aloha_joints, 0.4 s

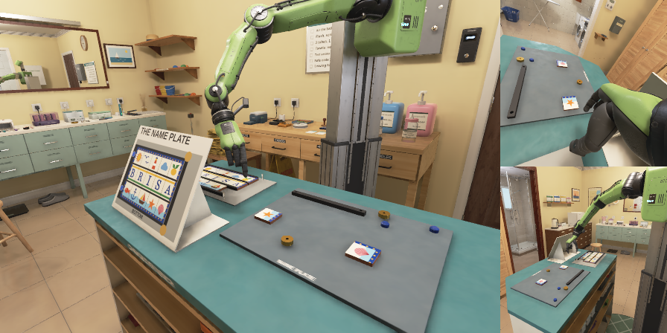R joints -57 76 59 37 88, 204 -627 125, -5 19 -98, 99 -10 -7, 43, tips 15 7 124, 15 86 125, 7 44 74, -10 40 66. Torso joints 933. Base. Camera 899 -816 367, -91 28 -32, 30 95 -3
[-0.996, 1.332, 1.025, 0.639, 1.530, 0.44, 0.015, 0.007, 0.124, 0.015, 0.086, 0.125, 0.007, 0.044, 0.074, -0.010, 0.040, 0.066, 0.933, 0.000, 0.000, 0.000]

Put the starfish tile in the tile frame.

[-0.961, 1.452, 1.042, 0.775, 1.172, 0.44, 0.015, 0.007, 0.124, 0.015, 0.086, 0.125, 0.007, 0.044, 0.074, -0.010, 0.040, 0.065, 0.933, 0.000, 0.000, 0.000]
